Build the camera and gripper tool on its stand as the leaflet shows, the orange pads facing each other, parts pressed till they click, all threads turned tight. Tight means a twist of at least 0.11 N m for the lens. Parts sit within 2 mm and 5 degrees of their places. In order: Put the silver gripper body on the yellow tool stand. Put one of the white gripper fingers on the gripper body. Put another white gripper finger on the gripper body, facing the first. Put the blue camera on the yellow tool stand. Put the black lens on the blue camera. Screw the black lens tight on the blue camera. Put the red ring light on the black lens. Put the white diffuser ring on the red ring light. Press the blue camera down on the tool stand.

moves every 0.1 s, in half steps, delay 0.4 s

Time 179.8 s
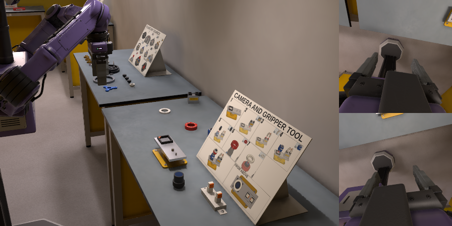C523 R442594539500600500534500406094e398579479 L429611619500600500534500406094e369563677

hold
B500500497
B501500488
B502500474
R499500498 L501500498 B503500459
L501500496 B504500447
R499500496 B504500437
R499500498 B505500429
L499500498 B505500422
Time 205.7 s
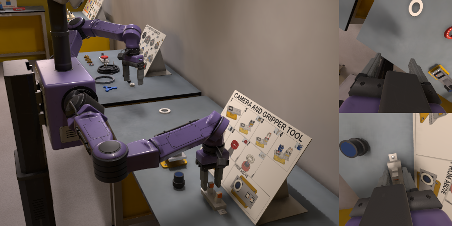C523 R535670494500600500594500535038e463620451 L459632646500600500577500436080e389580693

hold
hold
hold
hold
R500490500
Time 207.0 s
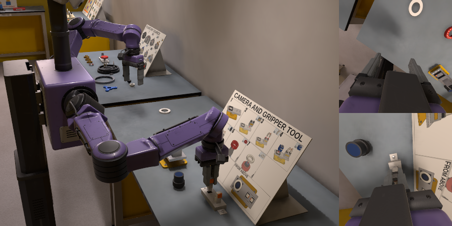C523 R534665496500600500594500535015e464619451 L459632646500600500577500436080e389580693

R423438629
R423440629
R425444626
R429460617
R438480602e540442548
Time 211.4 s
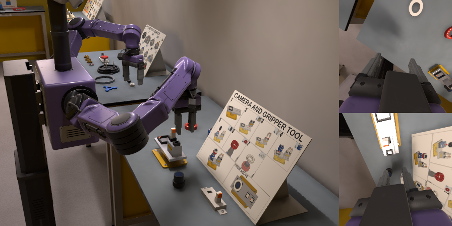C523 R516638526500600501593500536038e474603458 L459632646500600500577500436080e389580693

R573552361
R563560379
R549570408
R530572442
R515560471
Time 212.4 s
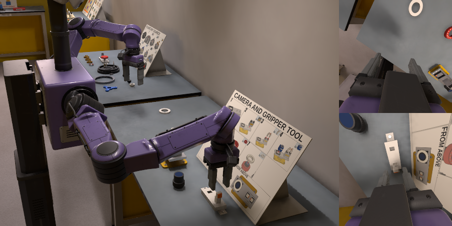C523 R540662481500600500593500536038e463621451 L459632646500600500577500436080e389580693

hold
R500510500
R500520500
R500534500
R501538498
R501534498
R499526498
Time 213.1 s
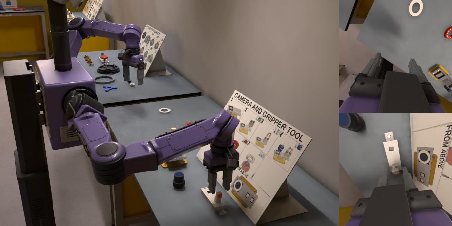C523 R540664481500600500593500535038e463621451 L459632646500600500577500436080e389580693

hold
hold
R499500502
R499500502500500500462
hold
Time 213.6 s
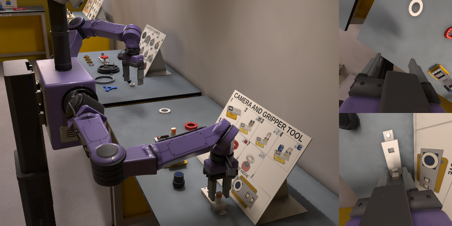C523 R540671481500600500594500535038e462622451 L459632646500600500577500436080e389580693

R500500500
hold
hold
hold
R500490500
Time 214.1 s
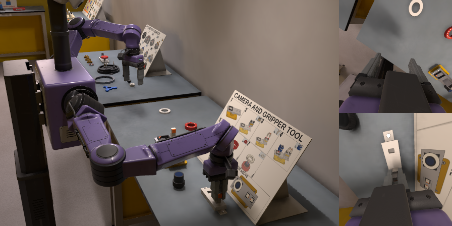C523 R540671481500600500594500535015e462622451 L459632646500600500577500436080e389580693

R499480502500502500500
R496456507500510500500
R492436514500520500500
R486422527500542500500
R477424541500562500500
R469438553502584501500
R465454562501598502500
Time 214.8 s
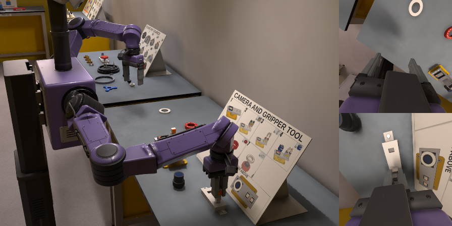C523 R539665482500600500595500531015e462622451 L459632646500600500577500436080e389580693

R461466568501606502500
R460470570501608502500
R460472571500610500500
R462470570502610501500
R460472570502610501500
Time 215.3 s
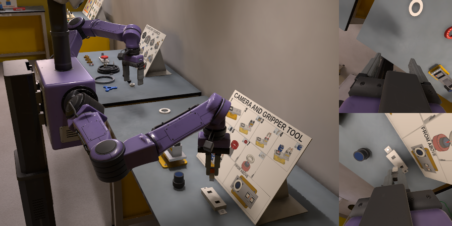C523 R534653491501600500598499481015e463619451 L459632646500600500577500436080e389580693

R460470570502608501500
R460470570502608501500
R460470570501608502500
R460472570501608502500
R460472570502608501500
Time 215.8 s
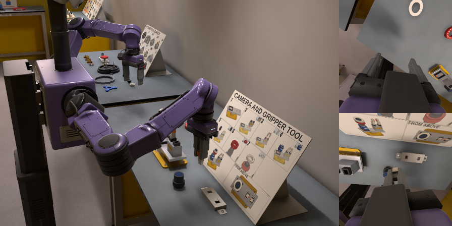C523 R526647506501600500555499416015e466615452 L459632646500600500577500436080e389580693

R463470568500608500500
R463470568500608500500
R461470568502608501500
R464474564502602501500
R470484552502582501500
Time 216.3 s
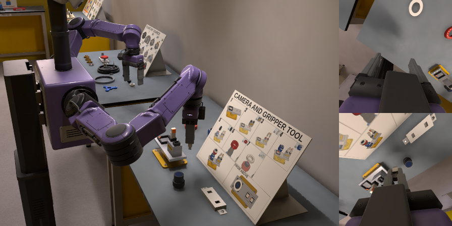C523 R518641521500600500479500402015e471609455 L459632646500600500577500436080e389580693

R478496537502560501500e506458516
R484506526500542500500e491444510
R487510521500536500500e480426511
R490520518501532498500e478432510
R491532516501528498500e481446509
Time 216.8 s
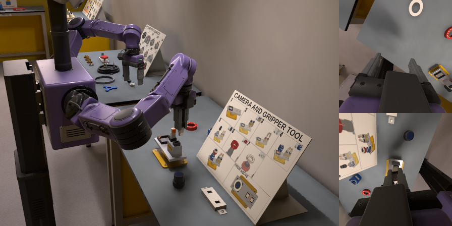C523 R510635535499600500418499443015e476599460 L459632646500600500577500436080e389580693

R495536511501518498500e489470507
R496530505e495486503
R499516502502502501500
R500506500
hold
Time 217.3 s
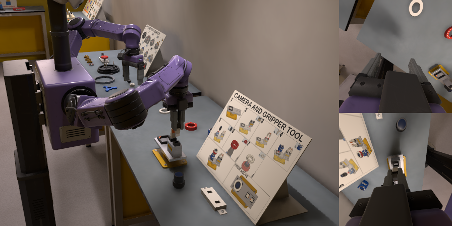C523 R508640539500600499407500463015e473586463 L459632646500600500577500436080e389580693

hold
hold
hold
hold
R499508498
R499514498
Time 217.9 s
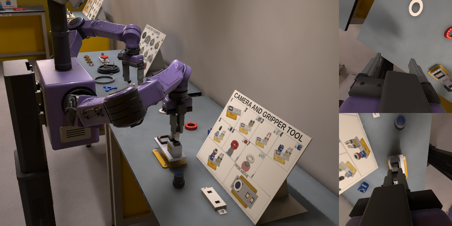C523 R508642539500600500407500464015e473586463 L459632646500600500577500436080e389580693

R499522498
R500522500
R500524500
R500522500
R500516500
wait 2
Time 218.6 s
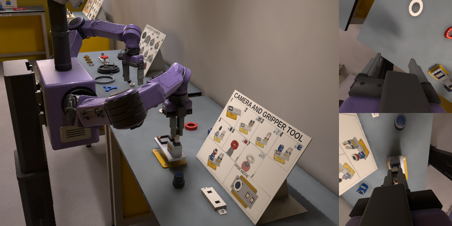C523 R508646538500600500407500464015e473588462 L459632646500600500577500436080e389580693

hold
R500504500500500500514
hold
hold
hold
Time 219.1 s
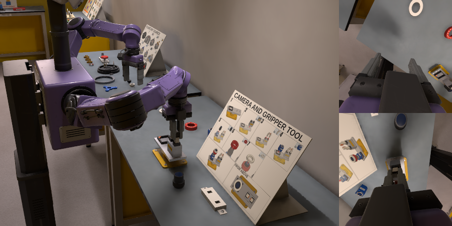C523 R508648538500600500407500464015e473588462 L459632646500600500577500436080e389580693

R498496499
R500484500
R499466502
R502432507500494500500e494468513
R504408520500484500537e497452524
R512426552500456500500e517442549
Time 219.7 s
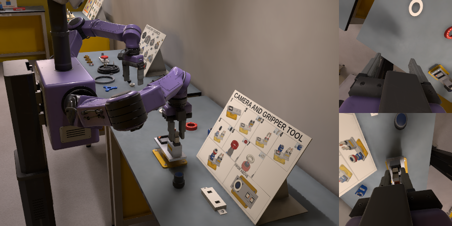C523 R508648538500600500407500464029e473588462 L459632646500600500577500436080e389580693

R521468584499428502500e542444575
R529512605499406502500e564460592
R539532612499398502500e573480597
R545538607500398500500e574500595
R549540602502398499500
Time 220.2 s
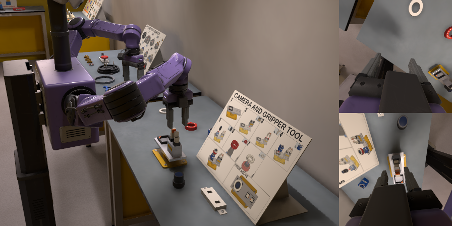C523 R508635541501600500410501456062e473582465 L459632646500600500577500436080e389580693

R554540598502398499500
R562540594502396499500e560534591
R569540590502396501500e556544590
R577542584502396501500e553554589 L500500500
R583542579502398499500e545558587
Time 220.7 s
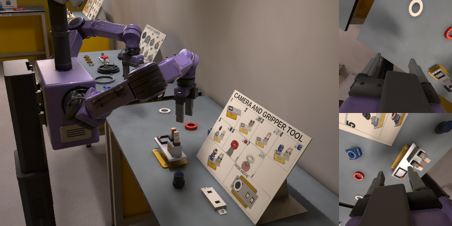C523 R517640565500600499467499406066e489577490 L459632646500600500577500436080e389580693

R588542575502398499500e538562589
R591542567502402499500e532566589
R589546558501408498500e524568587
R570560544501428498500
R550570530501450496500
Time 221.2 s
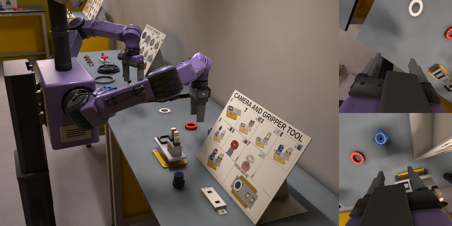C523 R531648582499600499534500406066e498585505 L459632646500600500577500436080e389580693

R527566514501474498500
R513550504
R504528499
hold
R500504500501500498500
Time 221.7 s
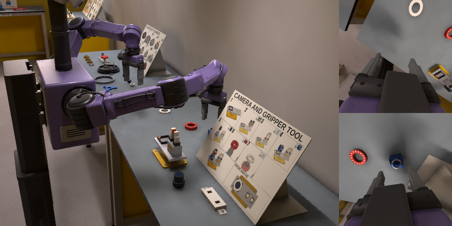C523 R547658594499600499581501442066e503598523 L459632646500600500577500436080e389580693

hold
hold
hold
R501508498500504500500
R499520498500506500500
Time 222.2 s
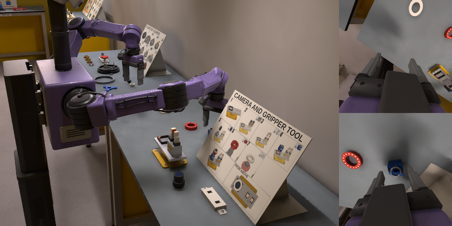C523 R549665594500600500584500446066e504601524 L459632646500600500577500436080e389580693

R499536498500506500500
R499542498
R501538498
R500528500e502520499
hold
R500506500
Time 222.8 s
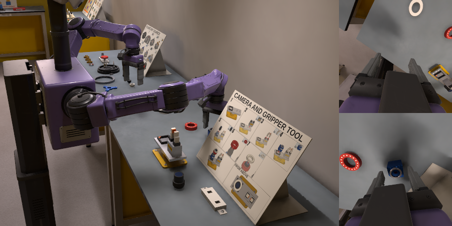C523 R548667594500600500583500444066e504602524 L459632646500600500577500436080e389580693

hold
R500500500500502500460
R500500500500502500460
R500500500500500500460
R500500500500500500490
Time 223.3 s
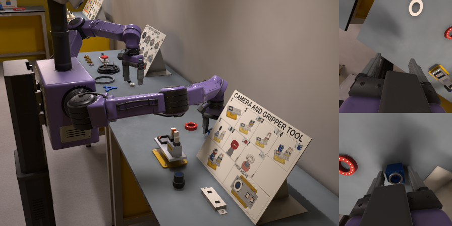C523 R549673594500600500582500443066e505605524 L459632646500600500577500436080e389580693

R500500500500500500490
R500500500500500500490
hold
hold
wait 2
R500492500
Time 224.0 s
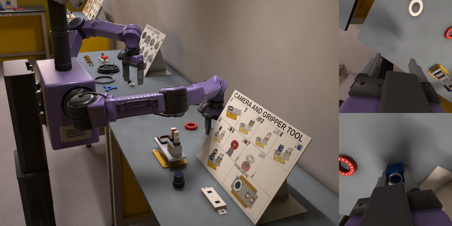C523 R549673594500600500582500443043e505605524 L459632646500600500577500436080e389580693

R498482499
R491460495500504500500
R477442487500508500500
R453426475500516500500
R428424462500522500500e488444428
R403434448500532500500e483446409
R385446438499538502500e477452401
R374456433499542502500e470454399
